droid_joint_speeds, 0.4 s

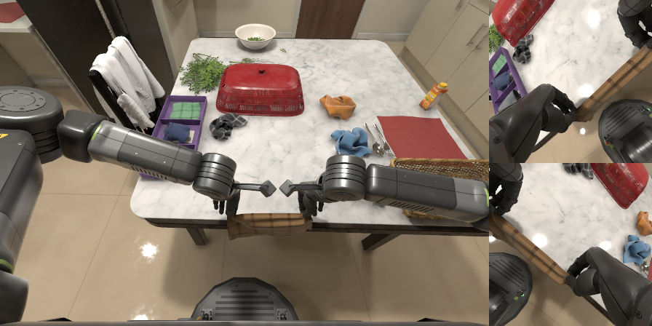R joints 59 53 -82 129 50 -82 70, 315 -167 87, -37 -4 -93, 92 11 -38, 0, tips 14 47 121, 17 58 126, 4 57 126, -12 51 122, -28 52 109. L joints 87 24 -112 120 58 -72 95, 319 37 86, -37 6 -93, -92 14 38, 0, tips 16 -47 121, 22 -59 126, 4 -54 124, -12 -51 121, -28 -53 109. Torso joints 320. Base. Head 0 52. Camera 77 -1 642, 60 0 -80, 0 -100 0

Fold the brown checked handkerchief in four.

[0.05, -0.15, 0.04, -0.45, 0.09, 0.14, -0.27, 1.00, 0.000, 0.000, 0.000, 0.000, 0.000, 0.000, 0.000, 0.000, 0.000, 0.000, 0.000, 0.000, 0.000, 0.000, 0.000, -0.01, -0.03, 0.00, -0.43, 0.13, 0.20, -0.36, 1.00, 0.000, 0.000, 0.000, 0.000, 0.000, 0.000, 0.000, 0.000, 0.000, 0.000, 0.000, 0.000, 0.000, 0.000, 0.000, -0.001, 0.000, 0.000, 0.000, 0.00, 0.00]
